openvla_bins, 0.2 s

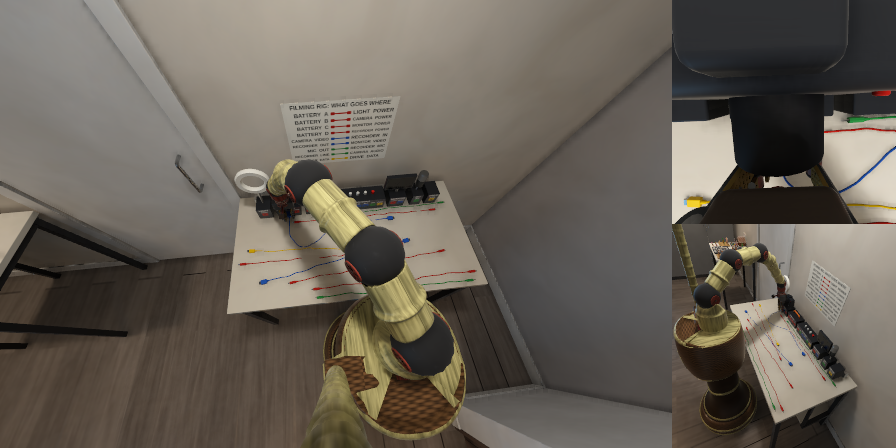R -242 -41 1154, -1 39 92, 99 -10 6, 28. Base. Head -6 61. Camera 1051, 0 -48 -88

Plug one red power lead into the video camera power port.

128 129 118 128 127 126 54 128 128 128 128 128
